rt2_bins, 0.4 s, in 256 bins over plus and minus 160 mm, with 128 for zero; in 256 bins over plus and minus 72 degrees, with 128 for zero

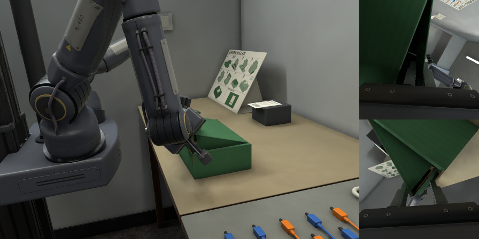R 371 -202 910, 42 81 -40, -71 3 -70, 44. L 405 -64 907, 4 -100 -2, 31 -1 95, 12. Base. Camera 178 -904 1173, 22 93 -29, 97 -25 -8

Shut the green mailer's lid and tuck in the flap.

0 128 128 128 128 128 128 157 128 137 128 128 128 128 208 128 128 128
